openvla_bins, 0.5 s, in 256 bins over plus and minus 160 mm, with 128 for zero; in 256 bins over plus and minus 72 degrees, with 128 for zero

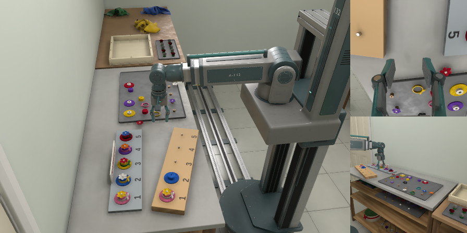R -68 9 1420, 1 81 59, -100 2 -1, 48. Base. Camera 944, 0 -80 -59

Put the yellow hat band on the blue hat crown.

114 96 206 128 79 92 126 128 128 128
